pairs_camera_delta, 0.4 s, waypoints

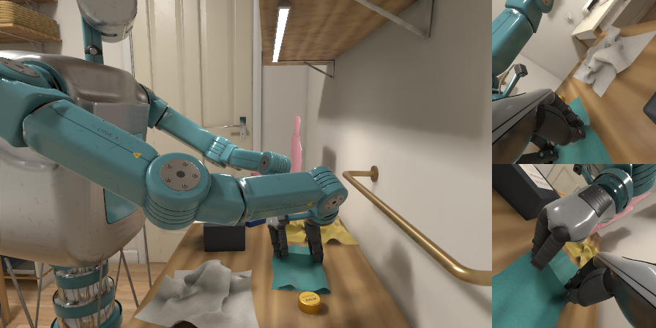R 169 215 707, 14 97 21, 6 -22 97, 0, tips 15 38 126, 22 50 125, 4 50 126. L 83 213 712, 14 98 15, 6 -16 99, 0, tips 14 -34 125, 21 -48 125, 4 -50 126. Base. Camera 378, 0 -98 -19

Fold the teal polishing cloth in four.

R: position x=+0 y=-18 z=-3 thumb thumb_x=+2 thumb_y=+16 thumb_z=-5 index index_x=-1 index_y=-7 index_z=-3 middle middle_x=+0 middle_y=-3 middle_z=-2 | L: position x=-1 y=-17 z=-3 rotation rx=+0.0 ry=+0.0 rz=+0.1 thumb thumb_x=+1 thumb_y=-16 thumb_z=-5 index index_x=-1 index_y=+7 index_z=-3 middle middle_x=+0 middle_y=+5 middle_z=-3 | base forward=+0 left=+0 turn_left=+0.0
